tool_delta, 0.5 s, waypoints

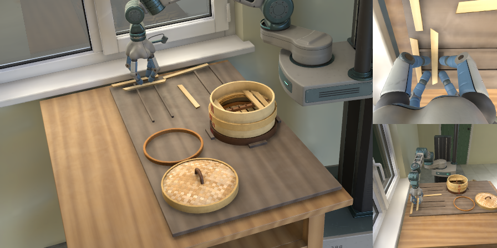R -242 982 1878, 0 100 0, -47 0 -88, 37, tips 0 -28 157, 28 0 157, 0 28 157, -27 0 158. Base. Camera 1045, -4 54 84, 100 8 0

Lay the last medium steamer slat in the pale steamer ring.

R499501522500500500500t500500501i500500500m500500500r500500500 B500500500
